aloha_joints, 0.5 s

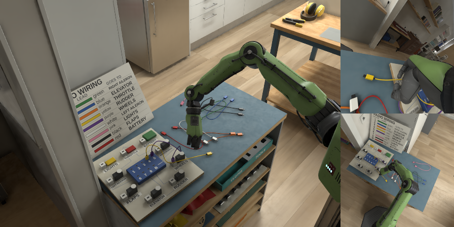R joints -44 118 84 53 55, 458 -402 942, 15 8 -99, 20 97 11, 8, tips 17 31 107, 18 63 108, 6 44 75, -10 40 66. Torso joints 663. Base. Camera 740 488 1941, -15 -74 -66, -97 24 -4
[-0.777, 2.066, 1.463, 0.934, 0.960, 0.08, 0.017, 0.031, 0.107, 0.018, 0.063, 0.108, 0.006, 0.044, 0.075, -0.010, 0.040, 0.066, 0.663, 0.000, 0.000, 0.000]

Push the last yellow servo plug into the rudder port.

[-0.922, 2.137, 1.441, 1.104, 0.835, 0.08, 0.017, 0.031, 0.107, 0.018, 0.063, 0.108, 0.006, 0.044, 0.075, -0.010, 0.040, 0.066, 0.663, 0.000, 0.000, 0.000]
